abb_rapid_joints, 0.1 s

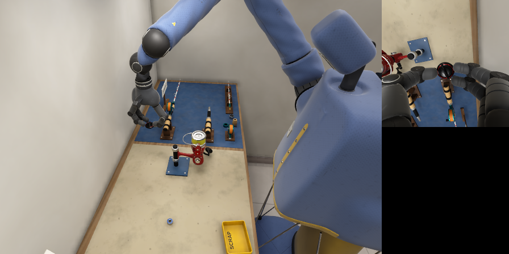R joints 142 8 -132 106 -45 42 -171, 701 33 201, -1 0 -100, 100 -8 -1, 28, tips 0 -27 159, 15 24 160, -15 23 160. Torso joints 513. Camera 327 718 781, 22 -76 -61, -96 -28 0
MoveAbsJ [141.7,8.3,-132.3,105.7,-45.3,41.6,-171.0], vmax, fine, tool0;
g_MoveTo 28.1;
Set_thumb [0.0,-27.0,158.9];
Set_index [15.2,24.2,160.4];
Set_middle [-15.2,23.1,160.2];
Set_torso [512.9];

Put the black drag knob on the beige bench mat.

MoveAbsJ [137.3,7.7,-132.9,105.2,-45.2,36.9,-166.3], vmax, fine, tool0;
g_MoveTo 13.0;
Set_thumb [0.0,-14.5,151.6];
Set_index [15.2,14.1,156.2];
Set_middle [-15.2,13.5,155.5];
